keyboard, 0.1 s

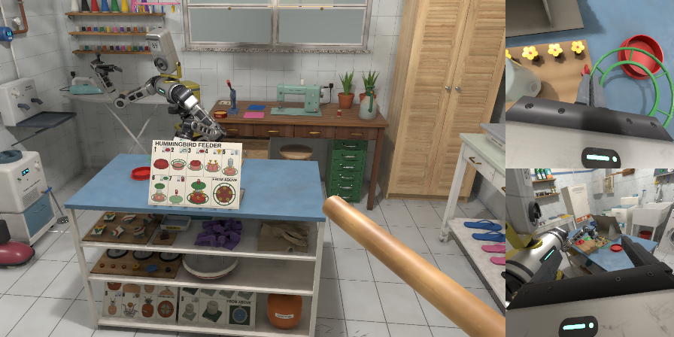R -882 434 2414, 72 7 -69, -69 -6 -72, 110. L -407 804 1865, -33 76 -57, -86 0 51, 4. Base. Camera 880, 0 42 91, 100 0 0

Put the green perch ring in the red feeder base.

L> a19 f2 s12 e2 x4
